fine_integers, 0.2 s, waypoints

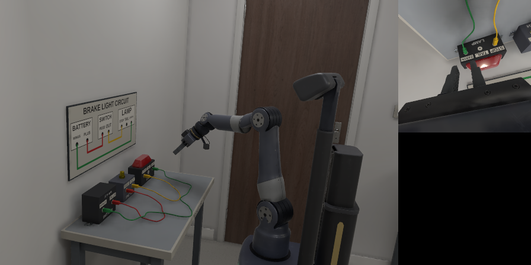R 549 -249 1004, 67 1 -74, 0 100 1, 26. Base. Camera 100 1249 1461, 22 -95 -22, -97 -24 7
54926,-24926,100425,57,24039,105,2570,0,0,0

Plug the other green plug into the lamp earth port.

done
